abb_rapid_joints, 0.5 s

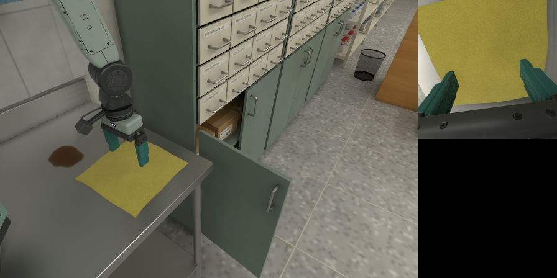R joints 48 48 -4 119 13 14 -22, 254 -350 929, 0 0 -100, 66 75 0, 94. Camera -292 -459 1407, 76 -14 -63, -17 -99 2
MoveAbsJ [48.5,47.8,-3.8,118.7,12.7,13.6,-22.0], vmax, fine, tool0;
g_MoveTo 94.0;

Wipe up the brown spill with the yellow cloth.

MoveAbsJ [49.2,51.7,-3.0,117.1,12.8,11.3,-22.3], vmax, fine, tool0;
